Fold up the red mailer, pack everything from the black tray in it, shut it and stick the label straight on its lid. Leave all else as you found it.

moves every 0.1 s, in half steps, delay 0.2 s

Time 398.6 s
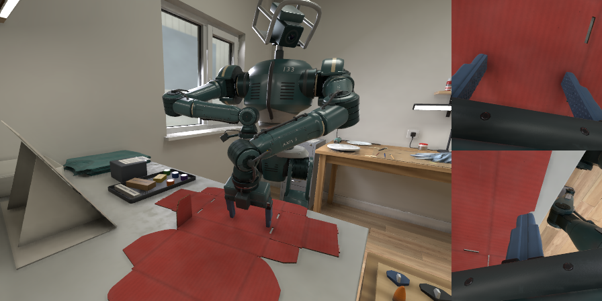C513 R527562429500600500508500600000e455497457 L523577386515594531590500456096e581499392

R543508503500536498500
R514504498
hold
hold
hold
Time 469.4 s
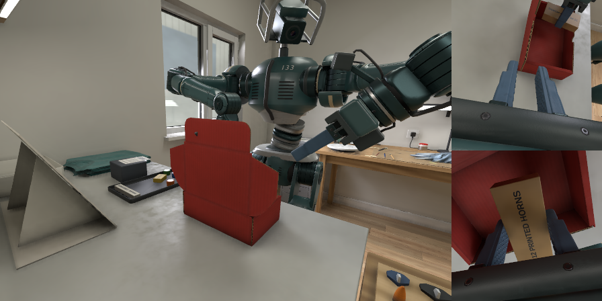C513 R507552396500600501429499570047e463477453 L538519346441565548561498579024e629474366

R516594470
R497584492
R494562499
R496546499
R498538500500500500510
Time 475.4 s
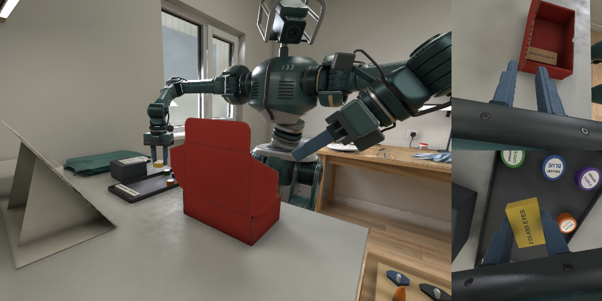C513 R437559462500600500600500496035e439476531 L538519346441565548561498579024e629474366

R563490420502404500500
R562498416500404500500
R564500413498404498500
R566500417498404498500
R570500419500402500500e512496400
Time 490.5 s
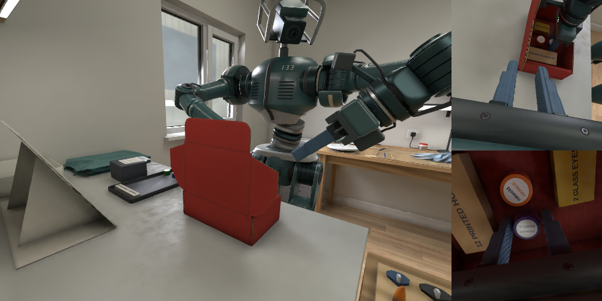C513 R511577398500600500421500561038e468491451 L538519346441564548561498579024e629473366

R498422502
R491392507
R476386519500502500503
R441422548500506500500
R411466576500508500500
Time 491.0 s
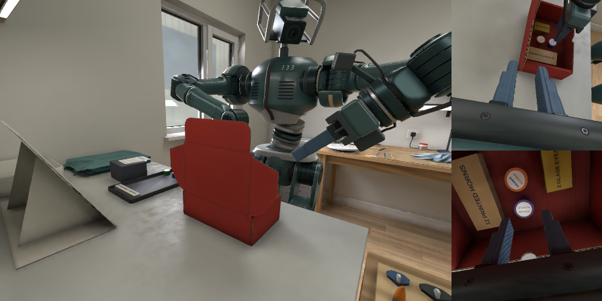C513 R509559399500600500421500561038e465483452 L538519346441564548561498579024e629473366

R392492590502510500500
R389498592502510500500e428484614
R391500594502510500500e440484616
R395502598502510500503
R402504605502510502500
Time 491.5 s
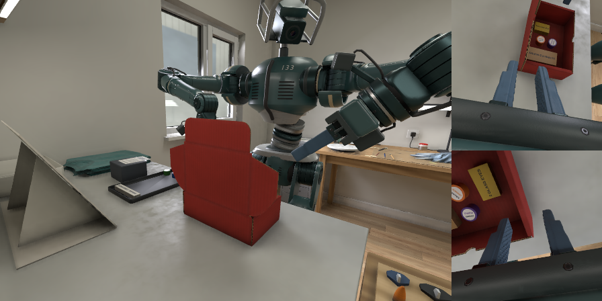C513 R485551419500600499426501567041e446474474 L538519346441564548561498579024e629473366

R411508612500508502503
R422510617500508500500
R429514622502510500500
R432514621502510500500
R438514617502510502500
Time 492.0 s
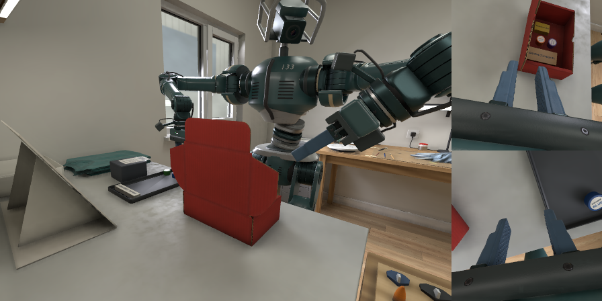C513 R462553448500600499432501573044e437473510 L538520346441564548561498579024e629473366

R449512595500508502503
R464508567
R482504534502502500500
R493502511
hold
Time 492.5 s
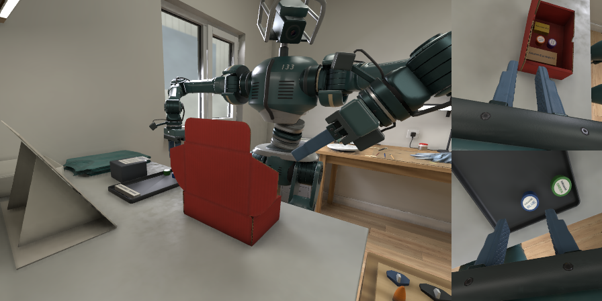C513 R449556472500600499437500577047e443476541 L538519346441564548561498579024e629473366

hold
R502536498
R502572498e486508469
R502578500
R500562498
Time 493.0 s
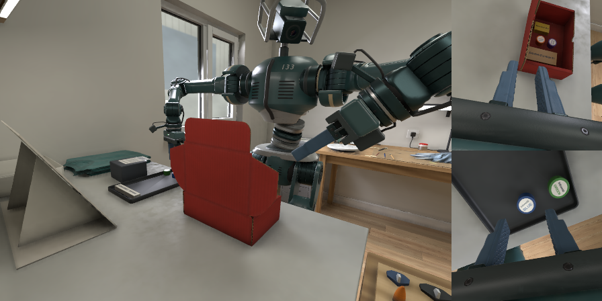C513 R449561472500600500437500578047e443476541 L538519346441564548561498579024e629473366

R502552500
R500544500
R500526500
hold
R500500500
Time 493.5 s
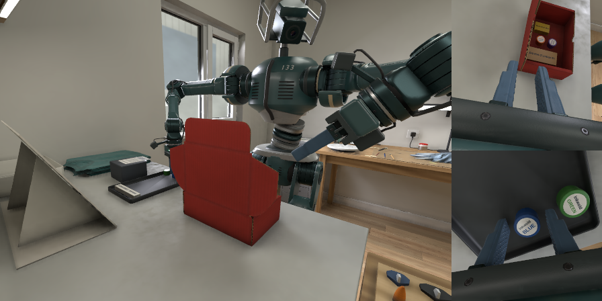C513 R449576472500600501437499578047e440480534 L538519346441565548561498579024e629473366

R500500500498500500479
hold
hold
hold
hold
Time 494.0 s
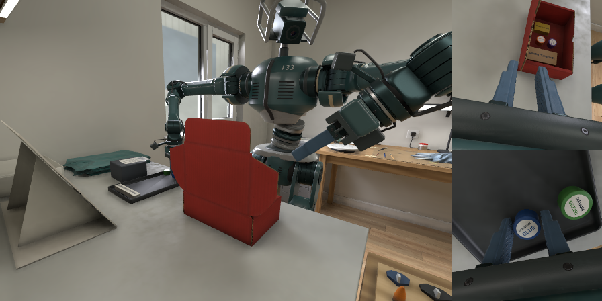C513 R449576472500600500437500578031e440480534 L538519346441564548561498579024e629473366

hold
R500496500500500500496
R500478500
R500456500
R498432500
R498420500502500500500
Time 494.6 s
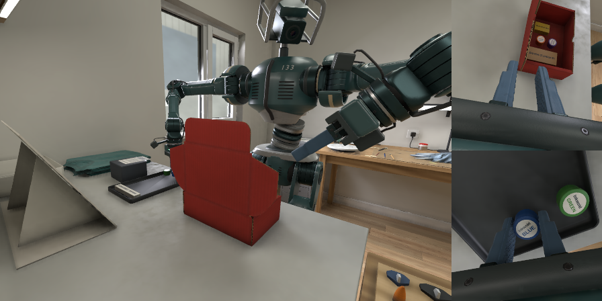C513 R449573472500600499437500578030e441480535 L538520346441564548561498579024e629473366

R500444502
hold
R500500500
hold
R504494498
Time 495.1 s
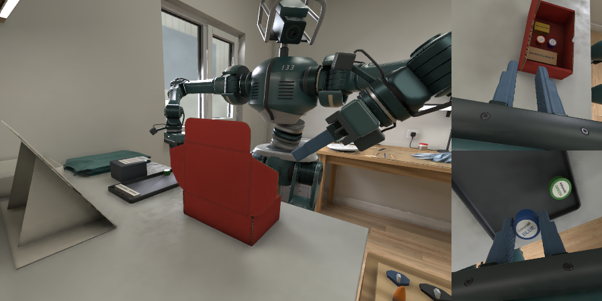C513 R449561473500600500437500578030e443477541 L538519346441564548561498579024e629473366

R530466480500496500500
R555438455500492500500e485480460
R562448416500488500500e470474407 Le500506502
R558478384500488500500e468482359
R558498368500488500500e478490341
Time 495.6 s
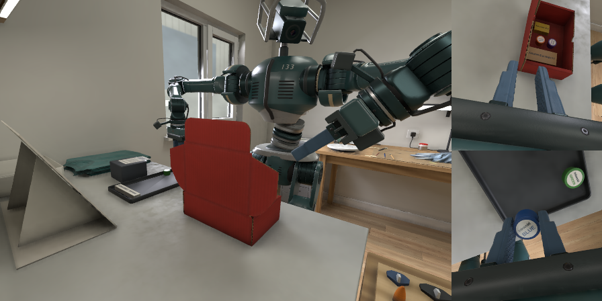C513 R457552466500600500434500575030e441475537 L538519346441565548561498579024e629473366

R564500369500488498500e496492341
R580500379498488498500
R595500389498488500500
R607502402498488500500
R611504408498488500500
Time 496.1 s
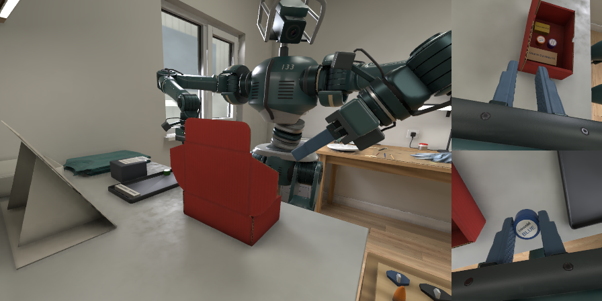C513 R474551433500600501426500568030e438472497 L538519346441565548561498579024e629474366

R603518409498492498500
R588538412500494498500e568532395
R553572441e552542431
R521594475
R502586498
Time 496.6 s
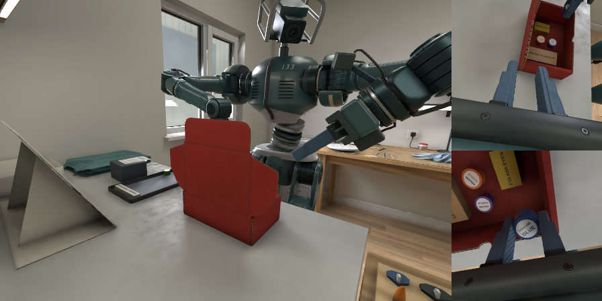C513 R500557409500600501421499561030e452477465 L538519346441565548561498579024e629474366

R496560500
R496544500498500500500
R498538500498500500510
R500522500500500500508
R500508500
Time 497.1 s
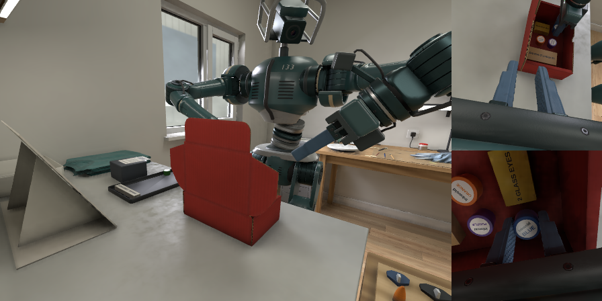C513 R501575408500600500421500561030e457488460 L538519346441564548561498579024e629474366

hold
R498494500
R500462500
R498424502
R491394507500504500500
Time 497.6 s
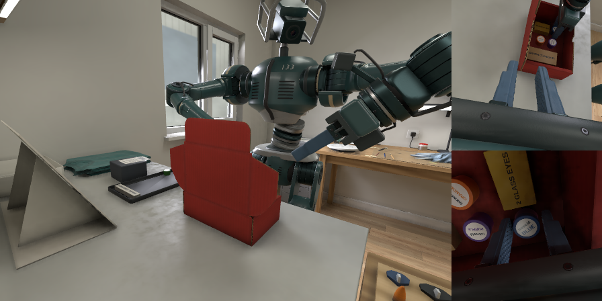C513 R501576408500600501421500561038e458489460 L538519346441564548561498579024e629474366

R478388519500510500500
R445420547500526500500
R415464575502544500503
R397492591502554500500e440480614
R395498596500554500500
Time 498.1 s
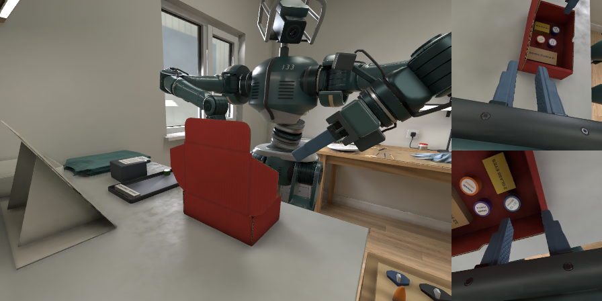C513 R493552415500600500430500571038e450476468 L538520346440564548561498579024e629474366

R399500597500552500500
R404504603502554500500
R408506606502554500500
R413510610502552502500
R417512611502552502500
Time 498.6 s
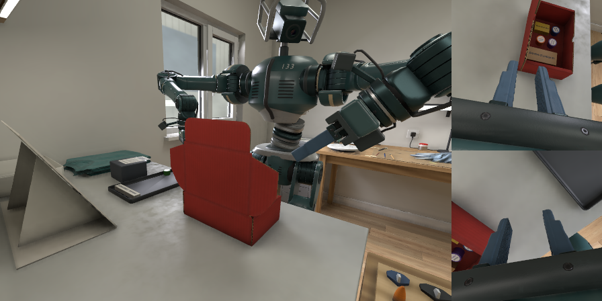C513 R467552441500600500472501596041e437473501 L538520346441564548561498579024e629474366

R417512609502552500503
R417512609500552500500
R422510604500550502500
R438508584502540502500
R455506558502528500500
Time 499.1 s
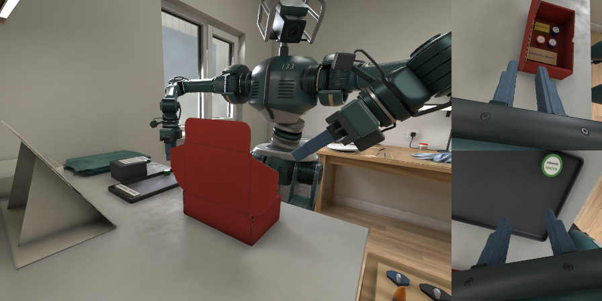C513 R445555470500600500519500598044e441475537 L538519346441564548561498579024e629474366

R475504529500514500500
hold
hold
hold
R500500500
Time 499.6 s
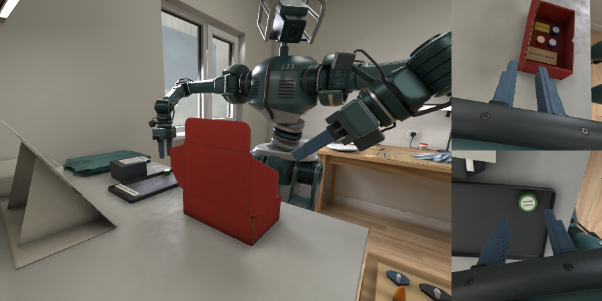C513 R438556481500600500536500593044e447476550 L538519346441564548561498579024e629474366

R500506500
R500536500
R502568500
R502576502
R500564502
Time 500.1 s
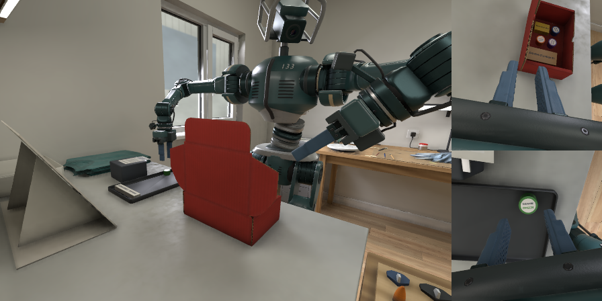C513 R438561480500600500536500593044e447476549 L538519346441564548561498579024e629474366

R500552500
R502544500500500500488e487502475
R500526502e492498483
R500508500e500502498
Re500500504
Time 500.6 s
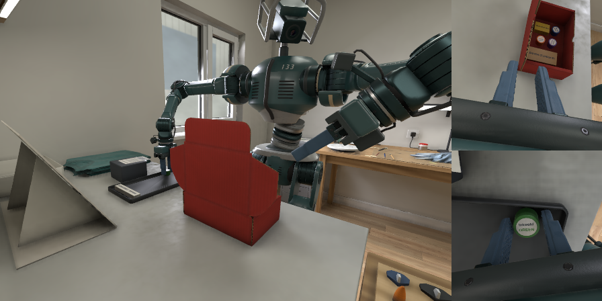C513 R438576481500600500536500593033e443479542 L538520346441565548561498579024e629474366

hold
hold
R500500500500502500494
hold
R500500502500500500500
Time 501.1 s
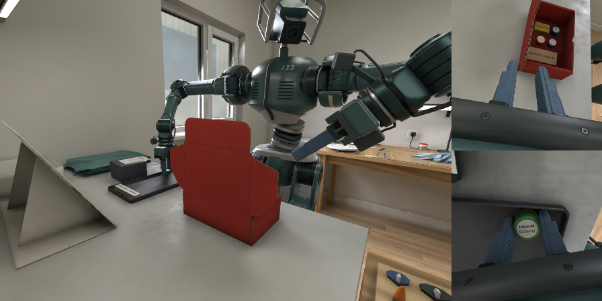C513 R438576481500600500536500593031e443479542 L538519346441564548561498579024e629474366

hold
R500496500
R500480500
R500456500
R500430500
R498420500
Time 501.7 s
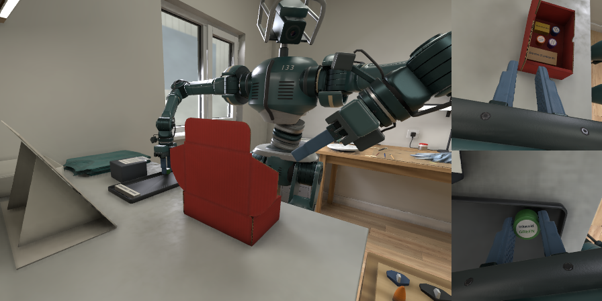C513 R438574481500600500536500593030e444478543 L538520346441564548561498579024e629474366

R500444500
hold
hold
hold
R530464478500482500500
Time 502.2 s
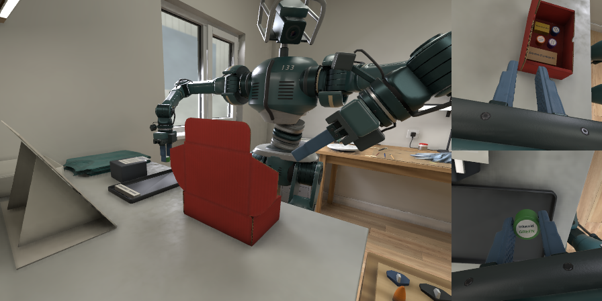C513 R438561481500600500536500593030e447477549 L538519346441564548561498579024e629474366

R560434448500464500500
R569444405500456500500
R563480375502456500500e448482361
R559498358500456500500e455484336
R561500355498456500500e475486332
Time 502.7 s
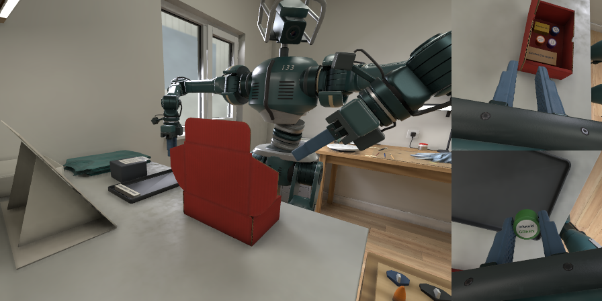C513 R449551467500600500512500599030e443475542 L538519346441564548561498579024e629474366

R567500359498454498500
R576500364498454498500
R593502376500454498500
R607500388498456500500
R618500399498456500500e552506367
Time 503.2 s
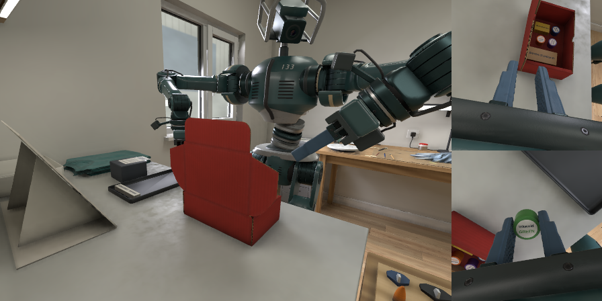C513 R466551430500600501472499596030e438473499 L538520346441565548561498579024e629474366

R621500402498456500500e565506373
R623500404498454500500e578508379
R623500404498456498500e591514388
R616502399500458498500
R604512396500464498500
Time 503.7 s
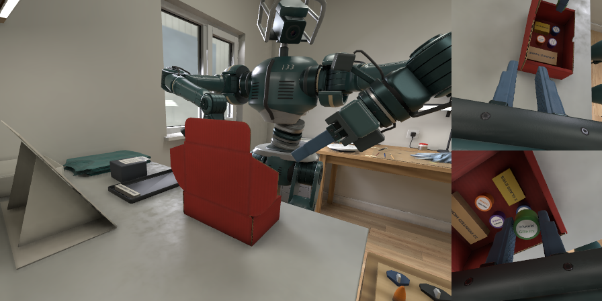C513 R497552404499600501436499577030e453475464 L538520346441565548561498579024e629474366

R567540405498478500500
R529566422
R504572455
R498560482
R494548497498500500500
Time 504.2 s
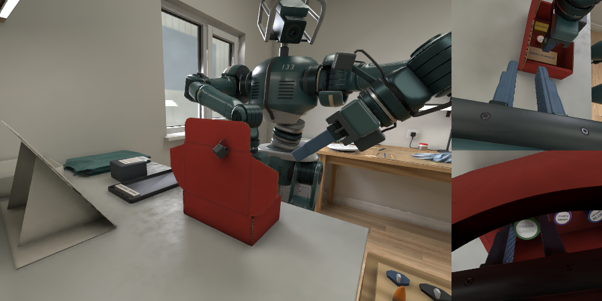C513 R516561380500600501421499561030e479483442 L538520346441565548561498579024e629474366

R496540500498500500510
R498526500500500500508
hold
hold
R498492500
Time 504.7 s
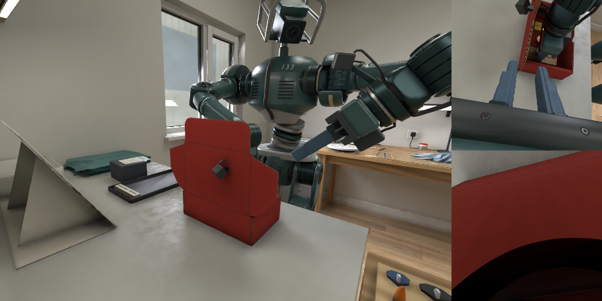C513 R516571380500600500421500561038e483491442 L538519346441564548561498579024e629474366

R498462500
R494428503500502500500
R476412521500512500500
R453418546500526500500
R424450572500538500500
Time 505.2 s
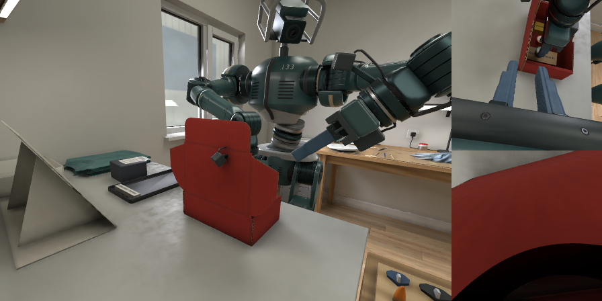C513 R515561380500600500422500562038e481486442 L538519346441564548561498579024e629474366

R406480590500548500500
R399498597502554500500
R399500599502554500500
R399500599502554500500e420482605
R398500599502556500500e433482611
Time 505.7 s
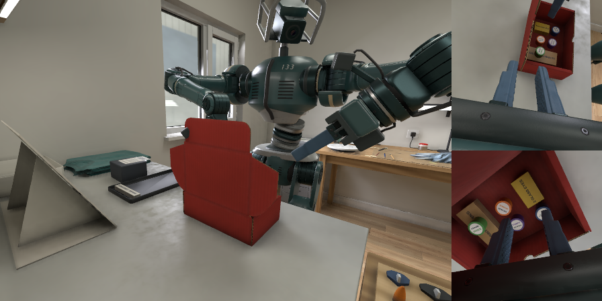C513 R494552401500600500451500587038e457476458 L538519346441564548561498579024e629474366

R393502592502556500500
R385504581502556500500
R374506558502556500500
R368510537500556500500
R363512517500556500500
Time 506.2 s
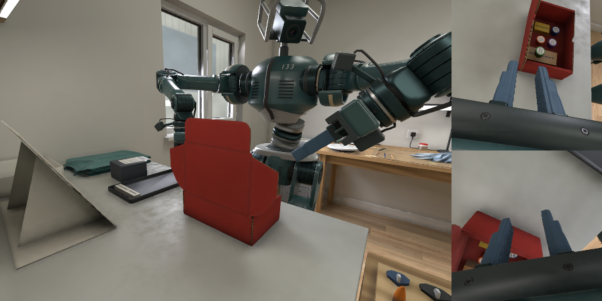C513 R466552424500600500499500600038e440473487 L538520346441564548561498579024e629474366

R362514507502554500500
R363512501502552500500
R369512500500550502500e501506490
R395510501500540502500
R425506499500528502500
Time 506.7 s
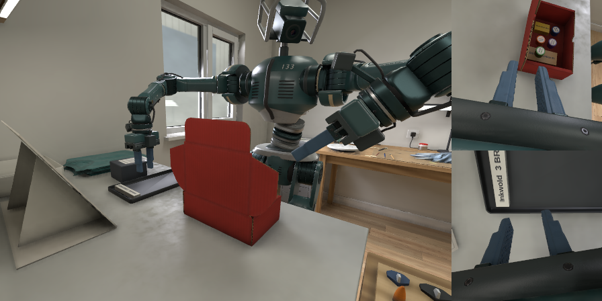C513 R430555428501600500547499588038e438476498 L538519346441564548561498579024e629474366

R462502499500514502500
hold
hold
R500502498498500500500
hold
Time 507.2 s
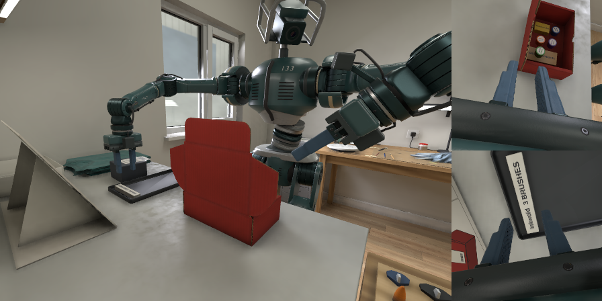C513 R417556428500600501562500578038e438478495 L538519346441564548561498579024e629475367

R500500500500500500500
hold
R500506500
R498536502
R497566504
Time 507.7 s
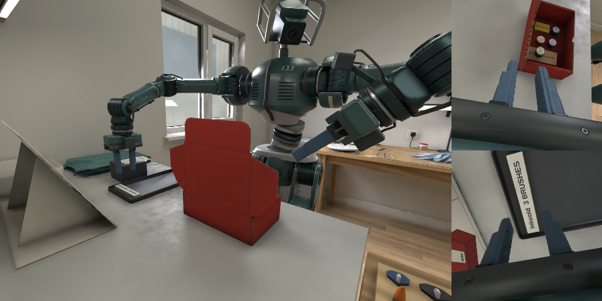C513 R417556428500600500562500578038e438478495 L538519346441564548561498579024e629475367

R495576505
R497568504
R498554502
R500542500
R500524500
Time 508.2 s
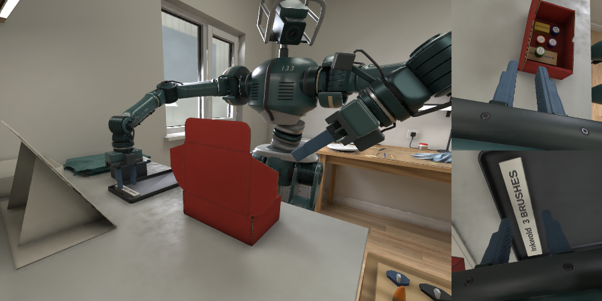C513 R416572429500600500562500578038e439485493 L538520346441565548561498579024e629475366

R500510500
hold
R500500500500500500481
hold
hold
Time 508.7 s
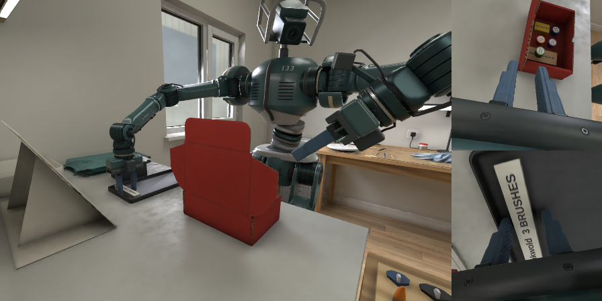C513 R416576429500600500562500578037e440488491 L538519346441564548561498579024e629475366

hold
R500496500
R500478500
R498456498
R498430498
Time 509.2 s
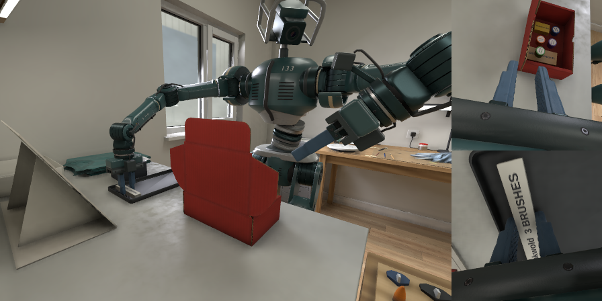C513 R416576429500600500562500578023e440488491 L538519346441564548561498579024e629475366

R498420500
R500442500
hold
hold
hold
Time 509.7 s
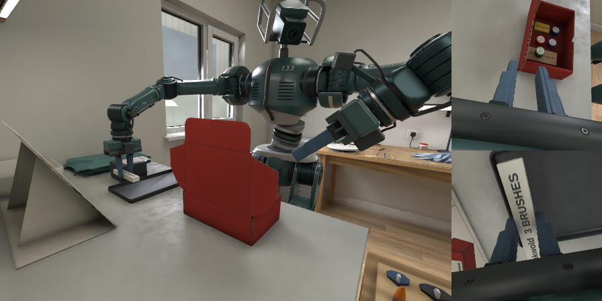C513 R415561429500600500562500578023e438481495 L538519346441564548561498579024e629475366

R538466495
R580436494e495456521
R617442502
R637476517
R648498524
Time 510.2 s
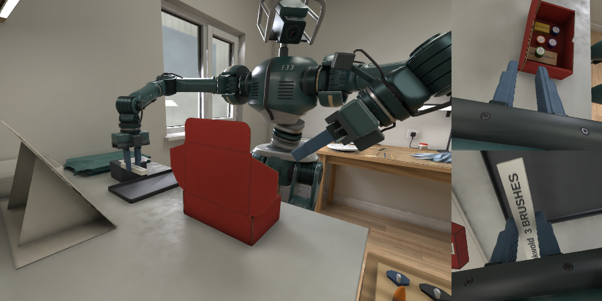C513 R426552428499600500562500578023e438476497 L538519346441564548561498579024e629474366

R649500518
R649500500e507494461
R648500476e515498426
R638500446e527498396
R630500423500498498500
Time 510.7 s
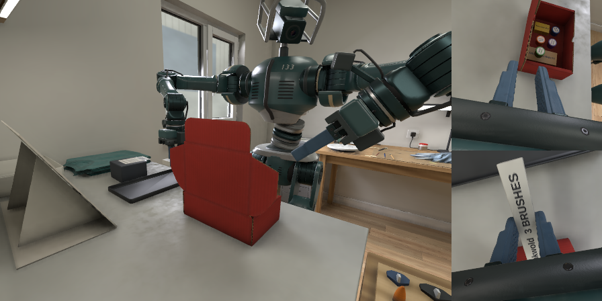C513 R464551430499600500562500578023e438473498 L538520346441565548561498579024e629474366

R624502414
R622500408
R619504407
R611512408
R583542423
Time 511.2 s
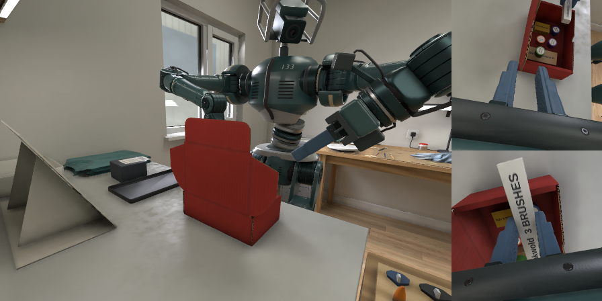C513 R498552409500600501561499579023e450475467 L538520346441565548561498579024e629474366

R547568444
R519572471
R503558490
R498546498
R498540500498500500510
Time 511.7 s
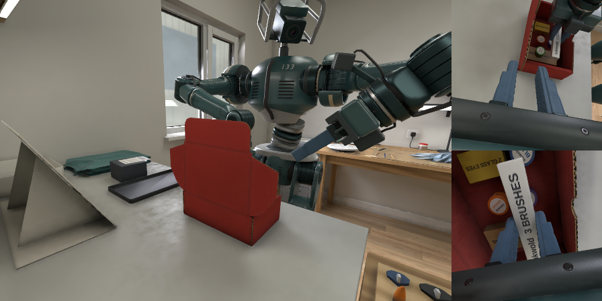C513 R513564394500600501561499579023e469484449 L538520346441565548561498579024e629474366

R498524500500500500508
R498510500500500500500
hold
R498492500 L496502502500500502504
R498456500 L478514517498502502500
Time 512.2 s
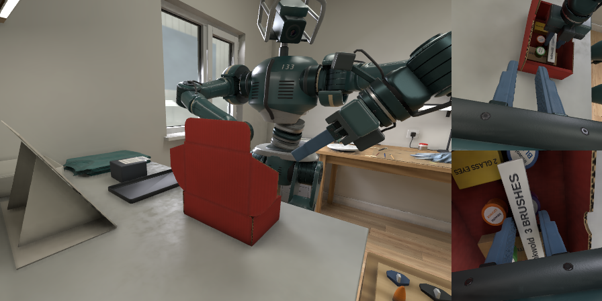C513 R513571394500600500561500579031e470489449 L538519346441564548561498579024e629474366

R498416500500500500497 L458528533
R496384500498500502500e484426502 L443536545
R496366502497500504492 L439540548500500500496
R492358503495500507500 L439540548
R490360503493500507493 L441540546498498500494
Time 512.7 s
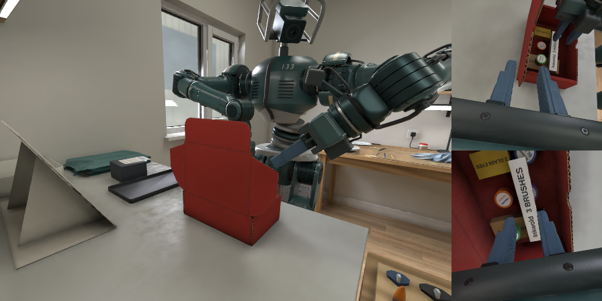C513 R512552394499600499561502579023e467480450 L528525353440564548562499578028e626476366

R483362494491500507500 L447534541e469508494
R478366483489500509495 L460526533e473504495
R463378458489500509500 L478514517e481504496
R447394434491500509495 L493504505500500502478e494502499
R435424417493500507500
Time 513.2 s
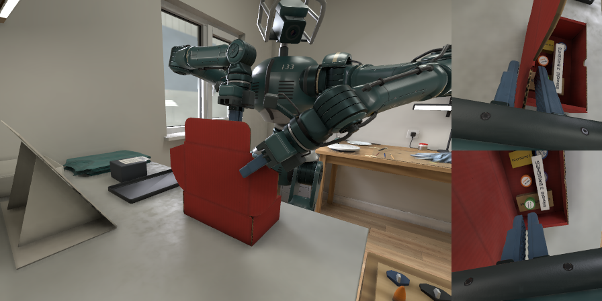C513 R508515392492599490561513578005e464459454 L515534364440565547562499579022e617479364

R433452412493500505500
R447500430495500505500
R466534456496500502500
R485536480
hold
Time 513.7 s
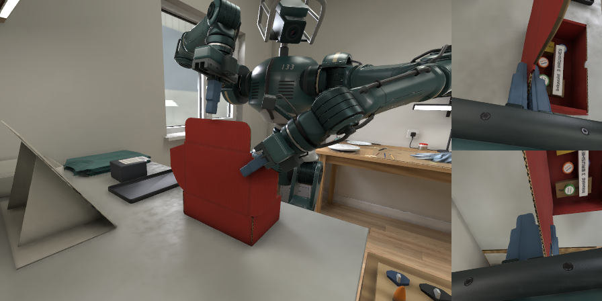C513 R493503373487598484560520577000e470453451 L515534364440564548562500579003e616479364

L500502500500500500500
hold
R500502502
R505506511
R513510521
